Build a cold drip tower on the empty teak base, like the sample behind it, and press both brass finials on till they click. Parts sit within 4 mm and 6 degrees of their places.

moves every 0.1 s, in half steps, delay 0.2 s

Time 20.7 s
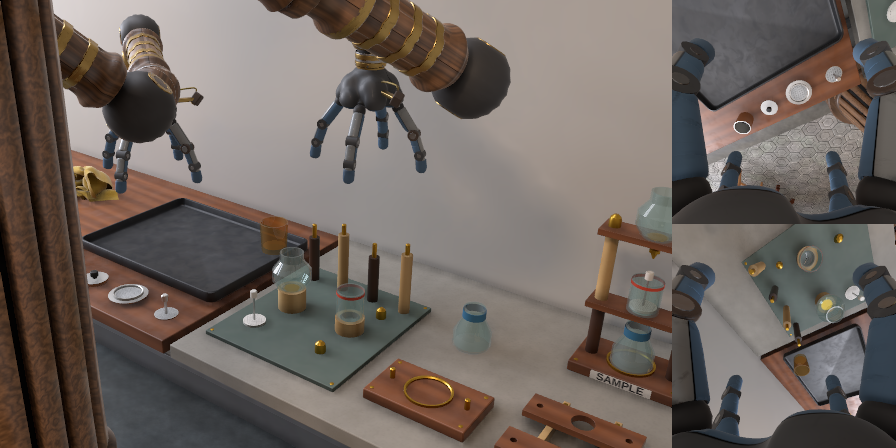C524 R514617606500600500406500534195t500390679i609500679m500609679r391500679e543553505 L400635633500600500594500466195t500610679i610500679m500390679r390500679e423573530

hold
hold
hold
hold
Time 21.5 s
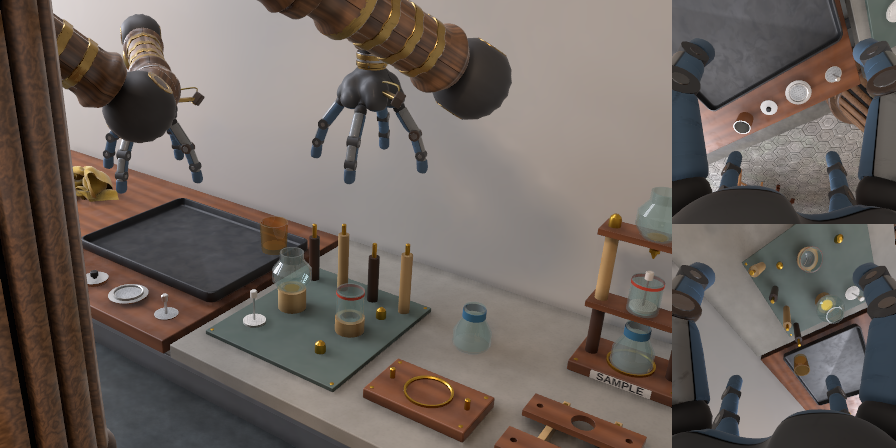C524 R515616605500600500406500534195t500391679i609500679m500609679r391500679e544553505 L400635632500600500594500466195t500610679i610500679m500390679r390500679e423573530

R535514477500516500500t500510500i489500500m500489500r511500500 L478500490
R546528469500522500500t500507500i489500500m500489500r511500500 L473500487
R553538463500526500500t500505500i489500500m500489500r511500500 L472498484
R557546463500528500500t500505500i489500500m500489500r511500500 L468498483
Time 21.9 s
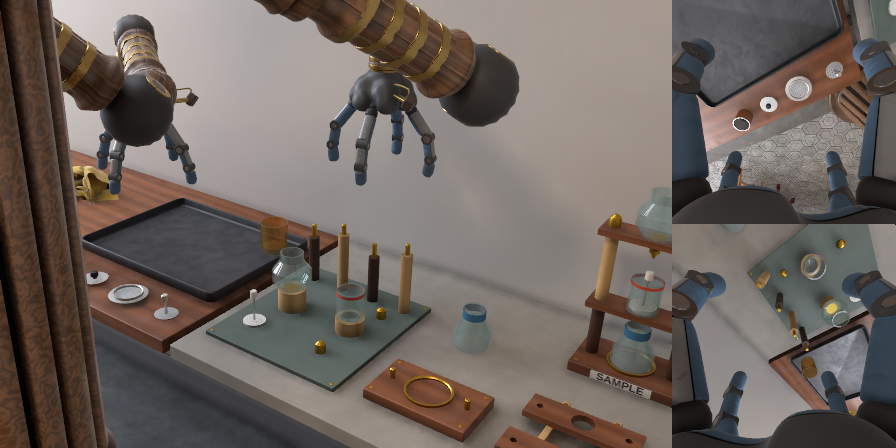C524 R523619600499600500410499544170t500404679i595500679m500595679r405500679e545556498 L396635630500600500594500466195t500610679i610500679m500390679r390500679e421574529

R557548463500530500500t500506500i489500500m500489500r511500500e502522463 L465500481
R557550463499532497500t500507500i489500500m500489500r511500500e501520465 L458500480
R556550462499534497500t500508500i489500500m500489500r511500500e496524467 L455500479
R555550464501534498500t500509500i489500500m500489500r511500500e493524468 L456500477
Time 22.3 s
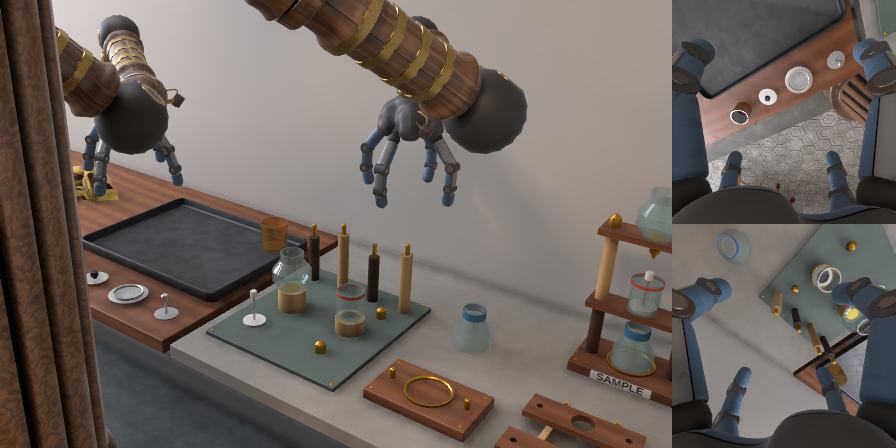C524 R537630592499600500423500564150t500411679i581500679m500581679r419500679e546562488 L389635626500600500594500466195t500610679i610500679m500390679r390500679e419577527

R555550464501534498500t500509500i489500500m500489500r511500500 L456498477
R557550463500534500500t500509500i488500500m500488500r512500500 L456500477
R556550462500534500500t500509500i488500500m500488500r512500500 L455500479
R555550464501534498500t500509500i488500500m500488500r512500500 L460498481
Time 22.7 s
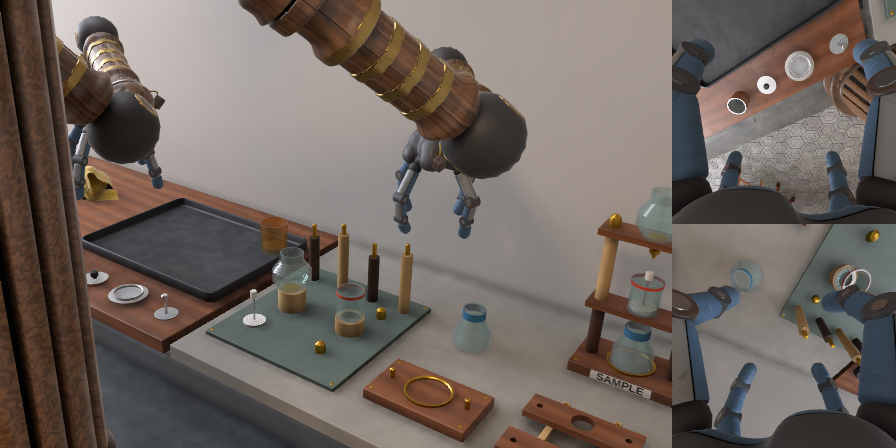C524 R548640585499600500440500580129t500421679i570500679m500570679r430500679e545566482 L380635622500600500594500466195t500610679i610500679m500390679r390500679e417580526

R552552465499532497500t500510500i488500500m500488500r512500500 L465500481e506494505
R551552467499530497500t500512500i488500500m500488500r512500500 L467500485e515484510
R546552469501528498500t500512500i494500500m500494500r506500500 L473498487e514486509
R536546475501526498500t500512500i495500500m500495500r505500500 L477498489e504494506
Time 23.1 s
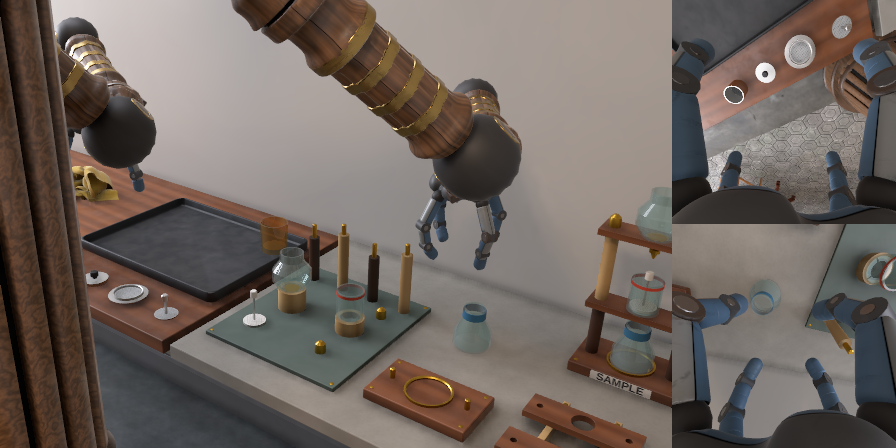C524 R562654577499600499464500593100t500435679i554500679m500554679r446500679e541572475 L371635618500600500594500466195t500610679i610500679m500390679r390500679e417580525

R524540483501524498500t500504499i498500499m500498499r502500499 L479500488
R512530488501518498500t500510497i484500495m500484495r516500495 L482500491
R505520494501510498500t500503500i499500500m500499500r501500500 L487500494
R501510498t500504501 L493500497
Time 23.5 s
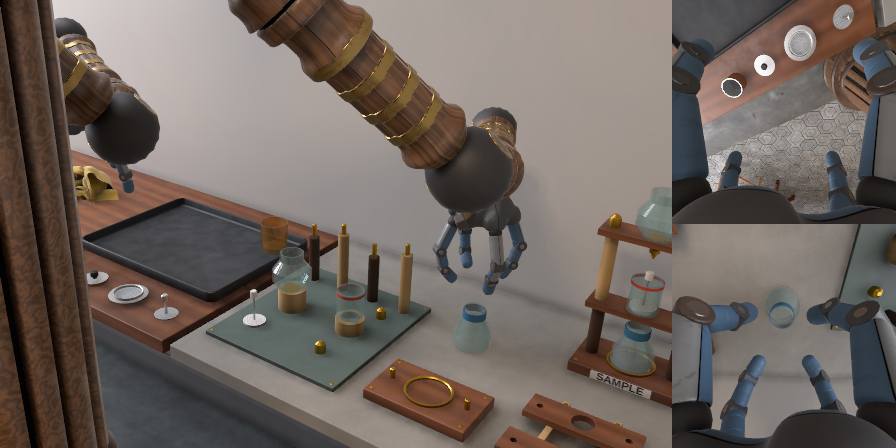C524 R568664573499600500482500598083t500445678i548500678m500548678r452500678e539575474 L367635616500600500594500466195t500610679i610500679m500390679r390500679e417580526

R496502498500502500500t500500501i503500501m500503501r497500501
Rt500502501i504500501m500504501r496500501
Rt500502500
Rt500501500
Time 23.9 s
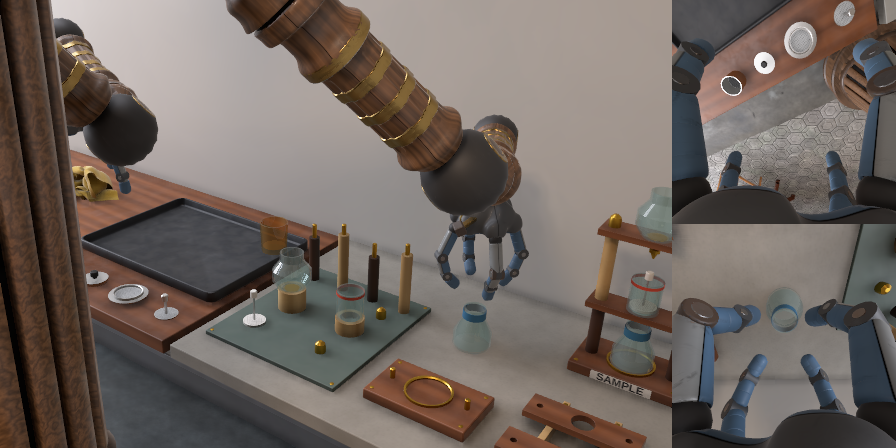C524 R569665572499600500484500599079t500449679i548500679m500548679r452500679e538576474 L367635616500600500594500466195t500610679i610500679m500390679r390500679e416580526

hold
R496496498 L495498497
R494494499 L493498497
hold
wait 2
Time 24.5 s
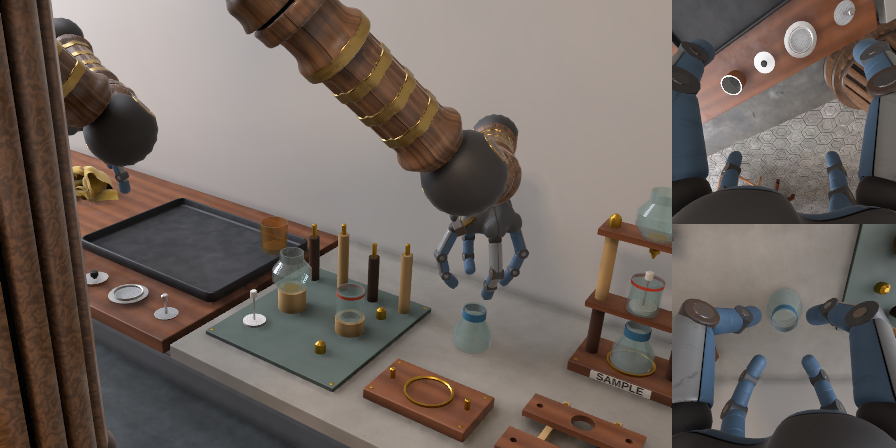C524 R568665573499600500484500599080t500450679i550500679m500550679r450500679e538576474 L366635615500600500594500466195t500610679i610500679m500390679r390500679e416580526

R498500499 L498502499
R498512499e506508510 L498514499e503512504
R496528498e506524507 L496530498e503530504
R496538498e503538508 L496540498e501540503
R498534499e501538507 L498536499e500540504
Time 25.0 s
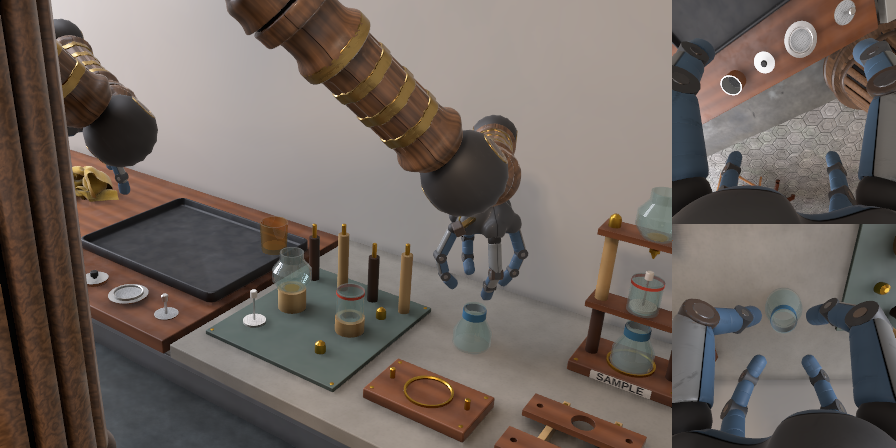C524 R568668572500600500484500599080t500450679i550500679m500550679r450500679e539579474 L366637615500600500594500466195t500610679i610500679m500390679r390500679e416584526

R498524499e501528507 L498528499e500530504
R499510497e501512507
hold
R496496498
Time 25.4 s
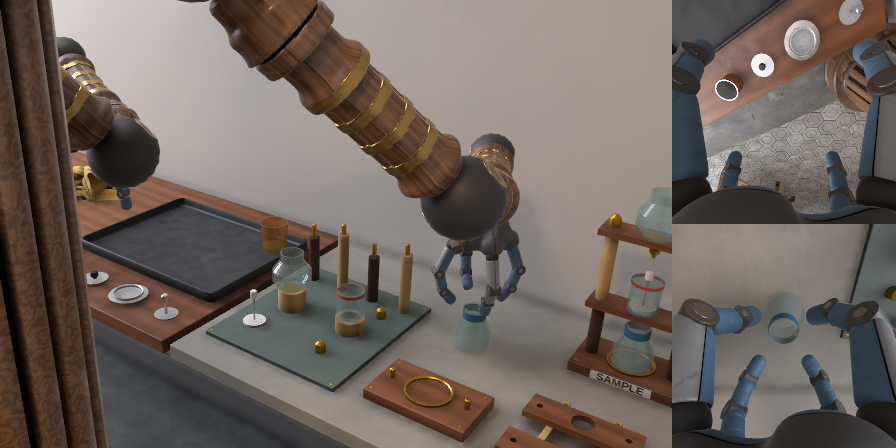C524 R568675573499600500484500599080t500450679i550500679m500550679r450500679e539585474 L366644616500600500594500466195t500610679i610500679m500390679r390500679e416590526

hold
hold
R499520502t500503500i497500500m500497500r503500500
R499540502t500509500i491500500m500491500r509500500
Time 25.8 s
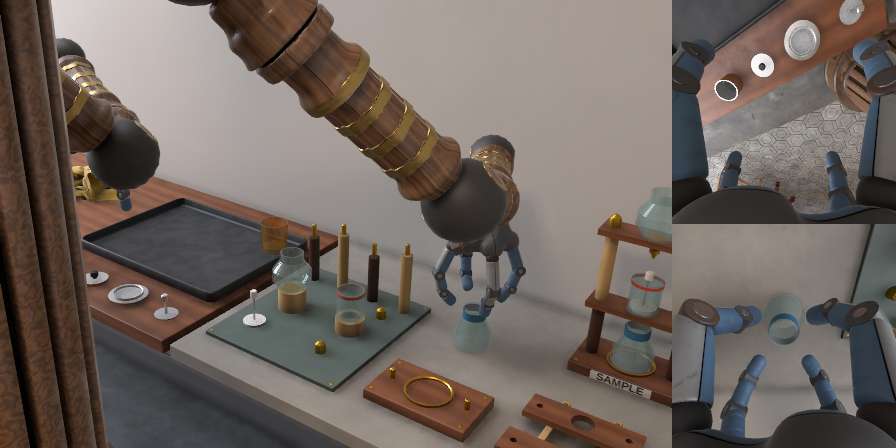C524 R568675572500600500484500599080t500450679i550500679m500550679r450500679e539585474 L366644615500600500594500466195t500610679i610500679m500390679r390500679e416590526

R499542502499500497500t500512500i487500500m500487500r513500500
R499532502t500512500i487500500m500487500r513500500
R498516499t500512500i487500500m500487500r513500500
R499502497t500512500i487500500m500487500r513500500
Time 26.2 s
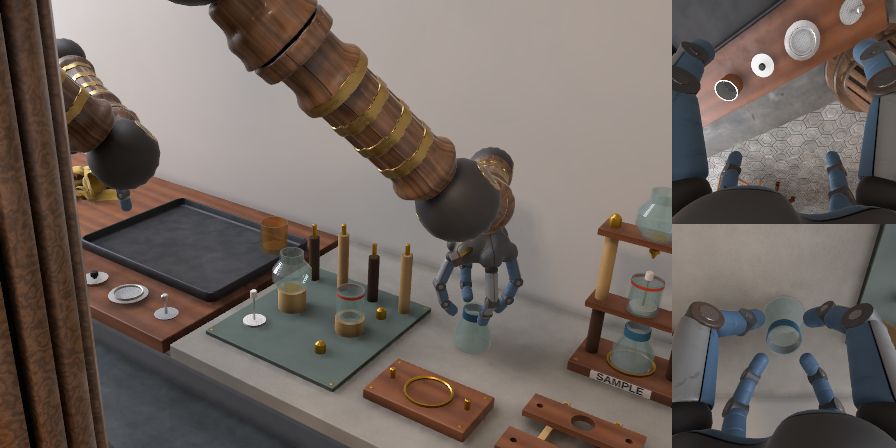C524 R569682573500600500484500599065t500458679i543500679m500543679r457500679e537586477 L366644615500600500594500466195t500610679i610500679m500390679r390500679e416590526

Rt500502500i496500499m500496499r504500499
Rt500507497i489500495m500489495r511500495
R498498499t500512493i481499490m500482490r518500490
Rt500516492i477500488m500478488r522500488
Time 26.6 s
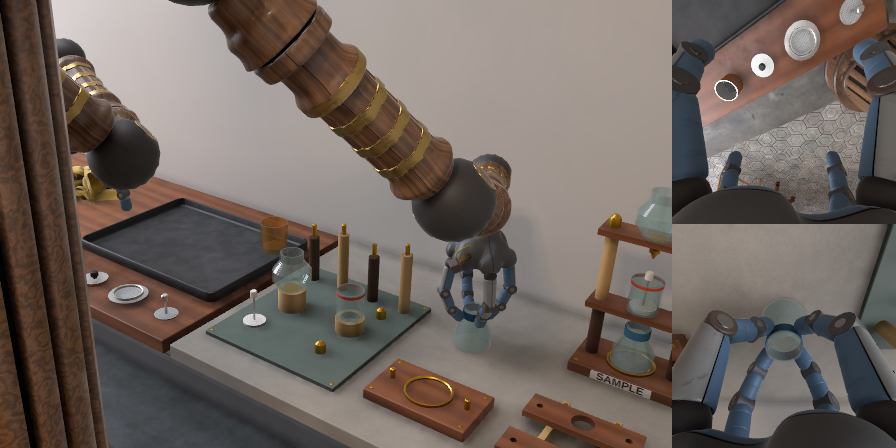C524 R569684573500600500484500599042t500469679i531500680m500530679r470500679e536586477 L366644615500600500594500466195t500610679i610500679m500390679r390500679e416590526

Rt500516492i475500487m500477488r524500488
Ri476500487r523500488
R497494496
R495480496
